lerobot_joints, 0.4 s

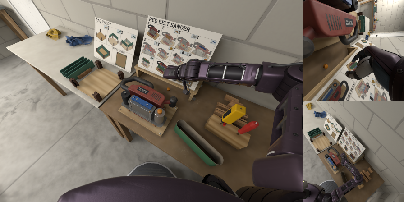R joints 92 42 -109 106 44 -36 3, 573 -86 197, 58 -22 -79, 29 95 -6, 19, tips 13 17 104, 13 62 105, 5 37 62, -8 34 55, -18 33 50. Torso joints 724. Base. Head 2 56. Camera 122 1 633, 56 2 -83, 4 -100 0
{"j1.pos": 91.8, "j2.pos": 42.2, "j3.pos": -109.4, "j4.pos": 105.6, "j5.pos": 44.3, "j6.pos": -36.0, "j7.pos": 3.2, "grip.pos": 24, "thumb_x.pos": 12.8, "thumb_y.pos": 17.4, "thumb_z.pos": 104.5, "index_x.pos": 12.9, "index_y.pos": 61.9, "index_z.pos": 105.5, "middle_x.pos": 5.4, "middle_y.pos": 36.9, "middle_z.pos": 62.1, "ring_x.pos": -8.2, "ring_y.pos": 34.0, "ring_z.pos": 55.3, "little_x.pos": -18.0, "little_y.pos": 32.7, "little_z.pos": 50.0, "t1.pos": 723.5, "forward.pos": 0.0, "left.pos": 0.0, "turn_left.pos": 0.0, "pan.pos": 2.2, "tilt.pos": 55.6}

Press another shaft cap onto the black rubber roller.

{"j1.pos": 89.9, "j2.pos": 36.0, "j3.pos": -122.4, "j4.pos": 90.5, "j5.pos": 58.8, "j6.pos": -12.9, "j7.pos": -15.4, "grip.pos": 24, "thumb_x.pos": 12.9, "thumb_y.pos": 17.3, "thumb_z.pos": 104.5, "index_x.pos": 12.9, "index_y.pos": 61.8, "index_z.pos": 105.4, "middle_x.pos": 5.4, "middle_y.pos": 37.0, "middle_z.pos": 62.1, "ring_x.pos": -8.2, "ring_y.pos": 34.0, "ring_z.pos": 55.5, "little_x.pos": -17.6, "little_y.pos": 32.7, "little_z.pos": 49.4, "t1.pos": 723.5, "forward.pos": -0.1, "left.pos": -0.1, "turn_left.pos": 0.0, "pan.pos": 2.2, "tilt.pos": 55.6}
